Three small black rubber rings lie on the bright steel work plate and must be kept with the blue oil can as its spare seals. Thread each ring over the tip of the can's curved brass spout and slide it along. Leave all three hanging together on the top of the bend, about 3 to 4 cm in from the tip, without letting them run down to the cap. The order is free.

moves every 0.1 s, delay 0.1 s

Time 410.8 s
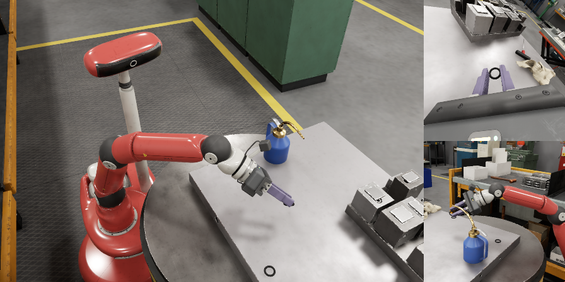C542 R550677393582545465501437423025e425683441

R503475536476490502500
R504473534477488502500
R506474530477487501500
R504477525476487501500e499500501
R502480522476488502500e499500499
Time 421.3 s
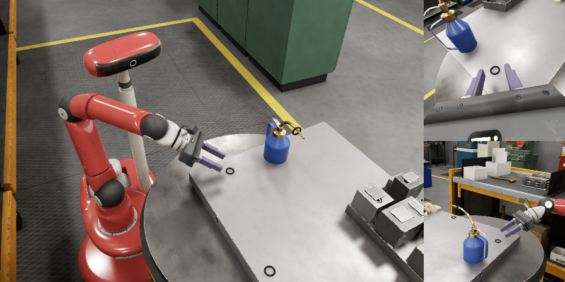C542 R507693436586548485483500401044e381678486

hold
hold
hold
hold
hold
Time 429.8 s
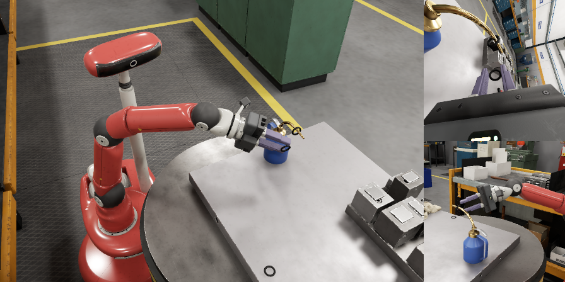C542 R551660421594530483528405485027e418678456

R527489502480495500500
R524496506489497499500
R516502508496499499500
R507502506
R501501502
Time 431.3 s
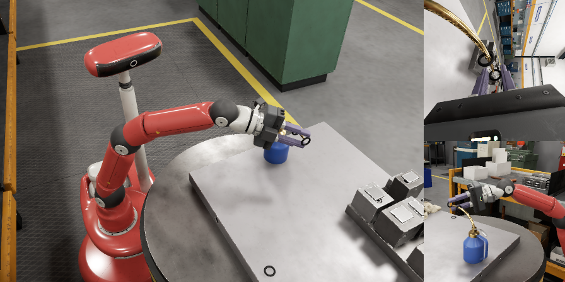C542 R563657423595526483528404510027e431683452

hold
hold
hold
hold
hold
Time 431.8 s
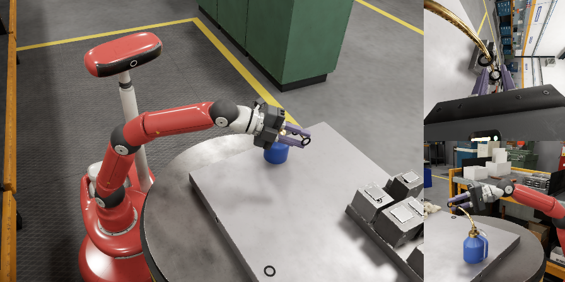C542 R563657423595526483528404510027e431683452

hold
hold
hold
hold
hold
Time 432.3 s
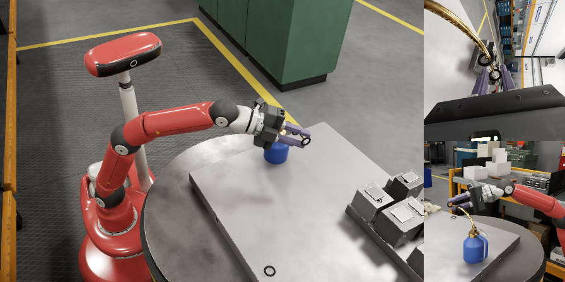C542 R563657423595526483528404510027e431683452

hold
hold
hold
hold
hold
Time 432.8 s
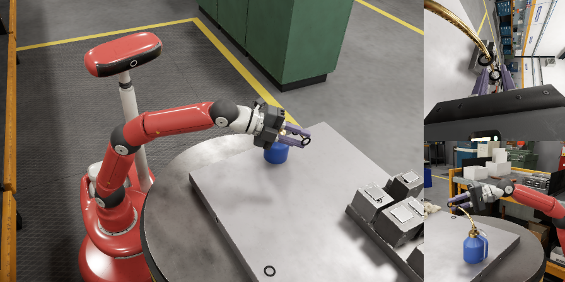C542 R563657423595526483528404510027e431683452

hold
hold
hold
hold
hold
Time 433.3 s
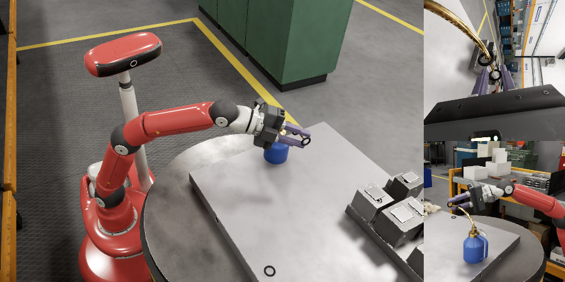C542 R563657423595526483528404510027e431683452

hold
hold
hold
hold
hold
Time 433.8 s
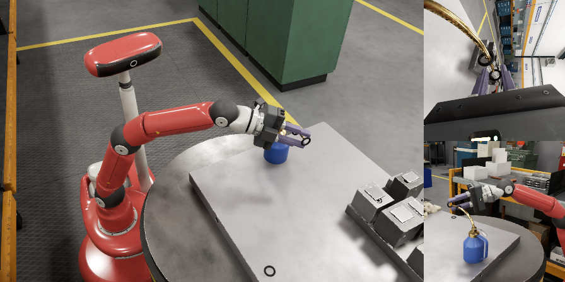C542 R563657423595526483528404510027e431683452

hold
hold
hold
R497501504
R496501508
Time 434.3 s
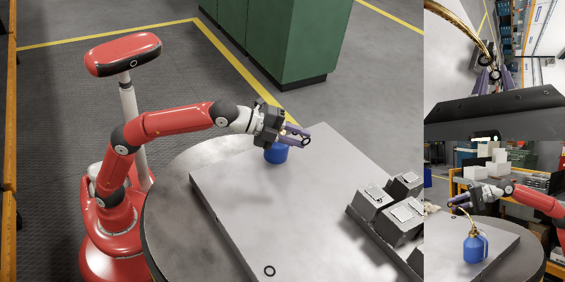C542 R563657423595526483528404510027e431683452

R495501511
R495502510
R495501509
R496501508
hold
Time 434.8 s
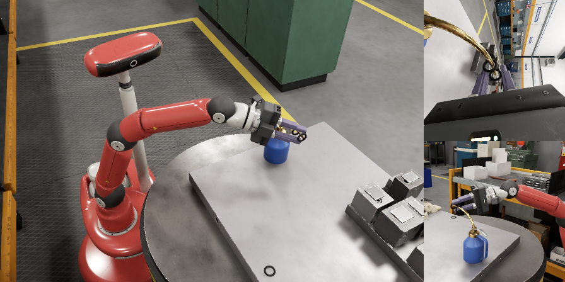C542 R561658428595526483527404510027e428681454

R499501502501499500511
R498500501
R498500501500500500500
hold
hold
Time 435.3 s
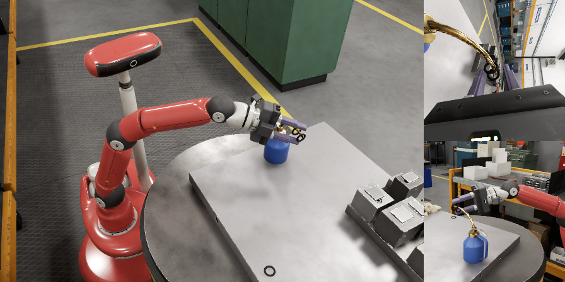C542 R561658429595526483528404509038e428681455

R498500496
R497500493
R497500491
R497499492
hold
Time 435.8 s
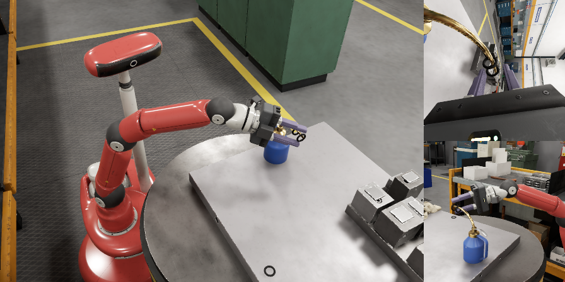C542 R561658426595526483528404509038e428681454

R498500499
hold
R498500500500500500484
hold
hold
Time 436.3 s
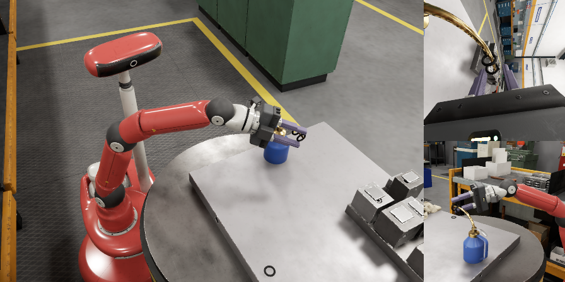C542 R560657425595526483528404509026e428681453

hold
hold
R498500501500500500496
hold
hold
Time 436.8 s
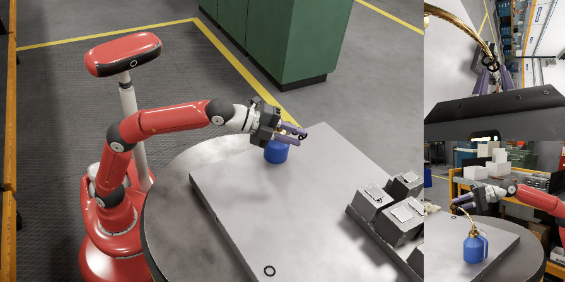C542 R560657425595526483528404509025e428681453

hold
hold
hold
hold
hold
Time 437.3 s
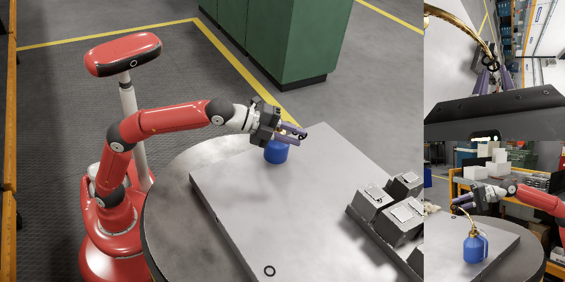C542 R560657425595526483528404509025e428681453

hold
hold
hold
hold
R497500504
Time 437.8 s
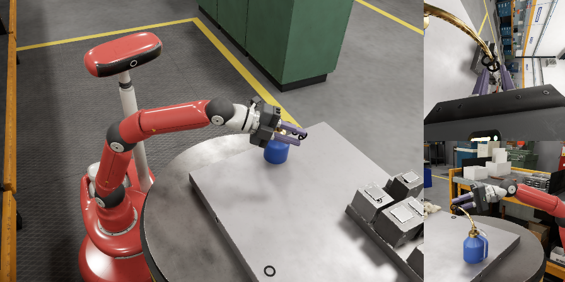C542 R560657425595526483528404509025e428681453

R496500507
R495499509
R495500510
R495500509
R496500508
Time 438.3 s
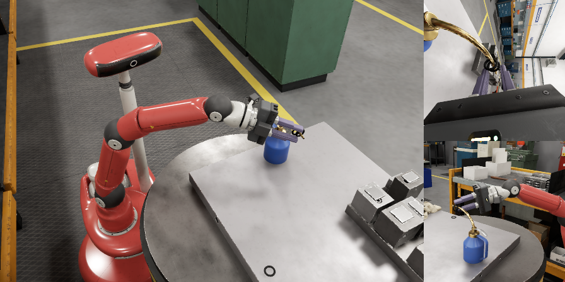C542 R559657429595526483528404509025e426680455

hold
R498501502499500500519
hold
hold
hold
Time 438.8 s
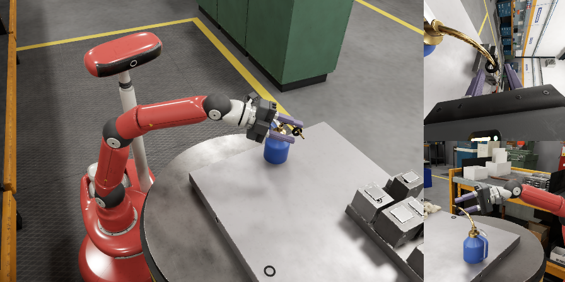C542 R558657430595526483528405510044e425680456

hold
hold
hold
hold
hold
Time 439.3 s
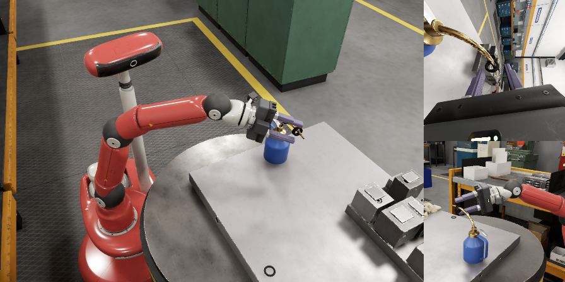C542 R558657430595526483528405510044e425680456

hold
hold
hold
hold
hold
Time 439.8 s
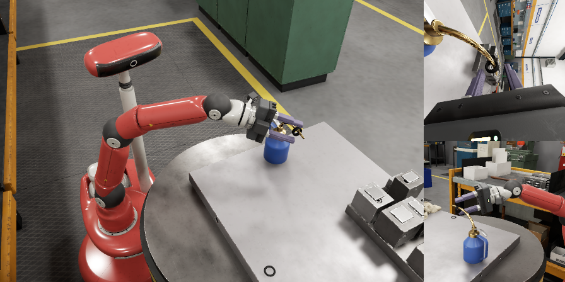C542 R558657430595526483528405510044e425680456

hold
hold
hold
hold
hold
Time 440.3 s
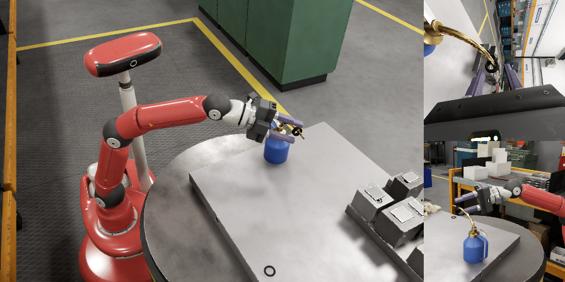C542 R558657430595526483528405510044e425680456

hold
hold
hold
hold
hold
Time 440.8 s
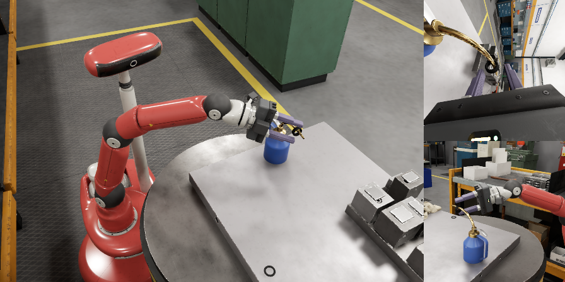C542 R558657430595526483528405510044e425680456

hold
hold
hold
hold
hold
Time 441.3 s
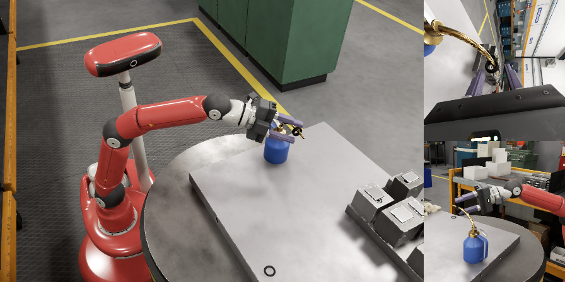C542 R558657430595526483528405510044e425680456

hold
R490498502
R482496502502501499500
R475496495508504499500
R476501484514508499500
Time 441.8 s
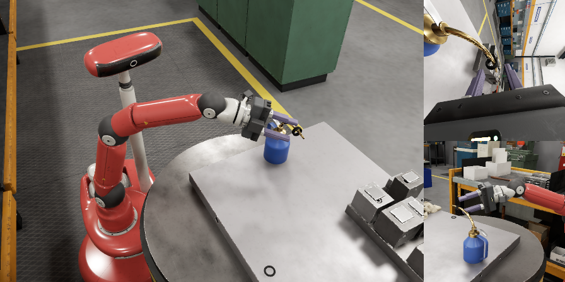C542 R554656431595526483527404507044e421678458

R483506475520511497500
R490509470523512496500
R493510467524513496500
R493511466524514496500
R493512466524514496500
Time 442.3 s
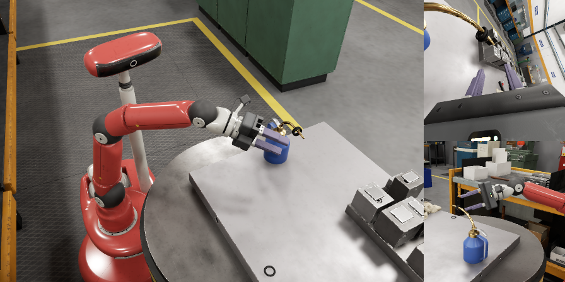C542 R547659416592530473519409464044e417677458

R493513465523514495500
R491514463522515495500
R488516462523515495500
R486520460523515495500
R485524459523515496500
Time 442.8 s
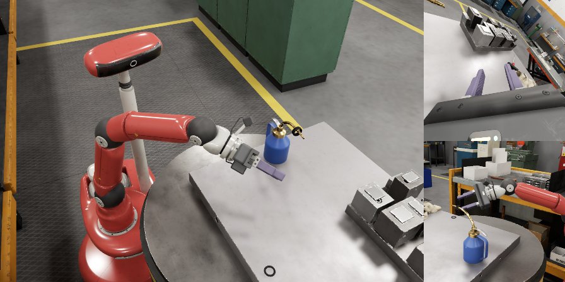C542 R543667396586536463497433426044e420678455

R484526459523515496500
R483527458523515496500
R484528459522515495500
R485528459522515495500
R485528461522515495500
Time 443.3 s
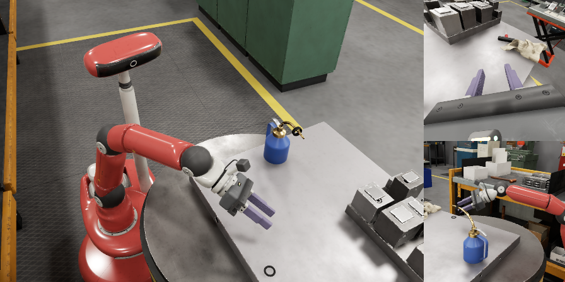C542 R534683370577548458466475409044e423681447

R485526463520514495500
R487521470515512496500
R491515480511509498500
R495507491
R497502497
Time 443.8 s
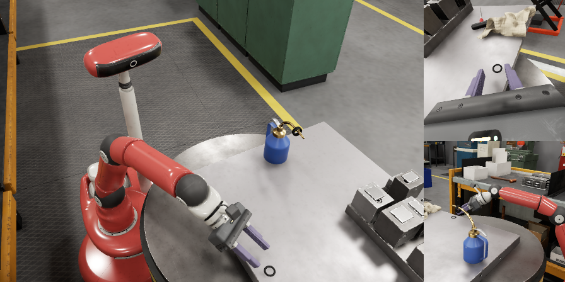C542 R530693357572555457449500414044e426683441

R498500500500500499500
hold
R499500501
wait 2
R499500501
R500500501
hold
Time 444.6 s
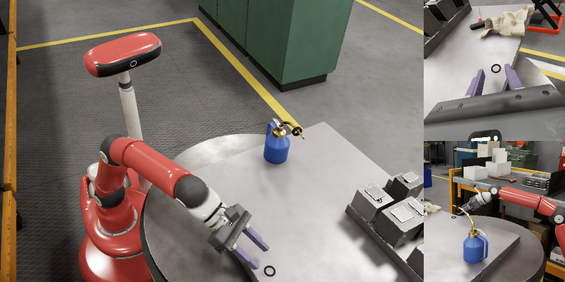C542 R529693356572554457449501414044e426684441

hold
hold
R504504497
R510509493
R513513491500500501500
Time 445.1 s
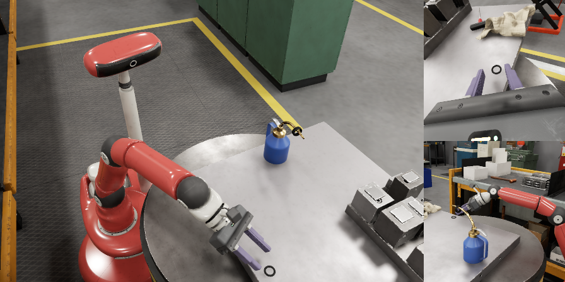C542 R531694356572554457449501414044e427684440

R512513491
R508512494
R503510498
R500505500
hold
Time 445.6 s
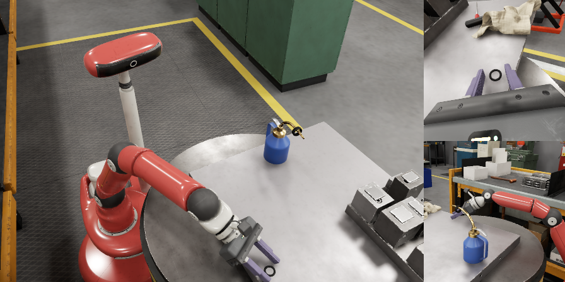C542 R536700352572555457449500414044e432687436

hold
R499501501500500500478
hold
hold
hold
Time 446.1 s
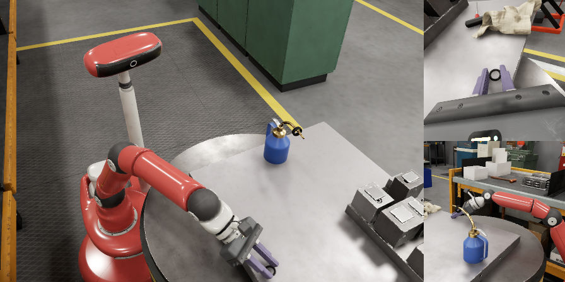C542 R536700352572555457449500414025e432687436

hold
R498501501500500500497
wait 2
R497493502
R497485505498499500500
R501476513492494501500
R506472521486489504500
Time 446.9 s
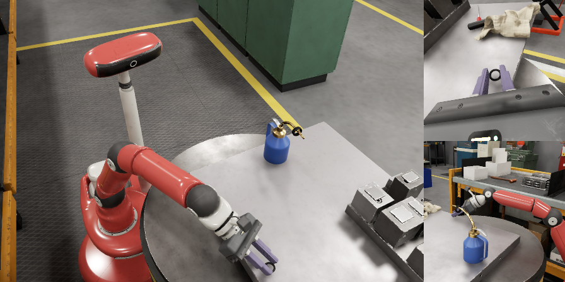C542 R536695355573553457452495413024e431687437

R511473526482486505500
R514478528480485505500
R515481528480485505500
R515480530479485505500
R515478532479485504500
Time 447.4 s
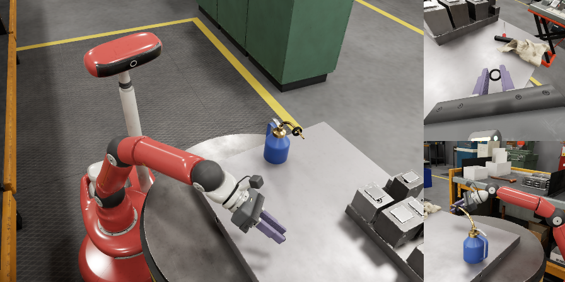C542 R543683368579546459476463410024e431685441

R514478535479485504500
R513477539478485503500
R512475542478486503500
R509476541479486503500
R508478540479486503500
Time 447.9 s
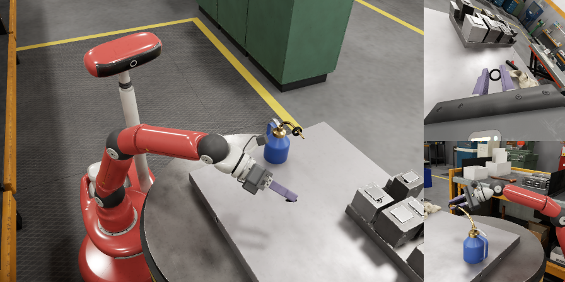C542 R551670388586537465502429430024e429683446

R505481536478486503500
R504484534478486504500
R503485531478487504500
R502486529477487503500
R502487528477487503500
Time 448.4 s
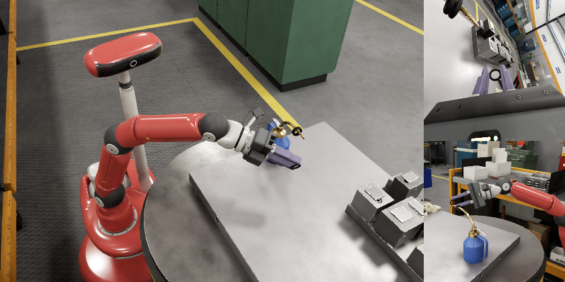C542 R554661406592530474521408468024e427681450

R504489528478488503500
R510492529479489502500
R515495529482490501500
R517500521490494501500
R514504512
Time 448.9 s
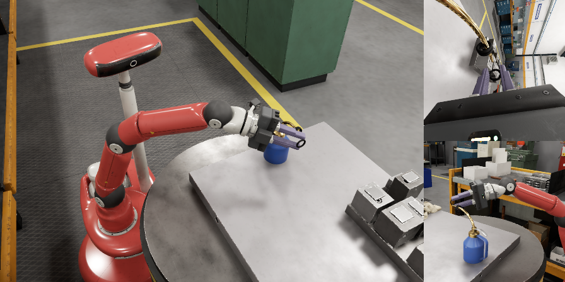C542 R560656421595526483528404508024e428681452

R507504505
hold
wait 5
R498500500
hold
hold
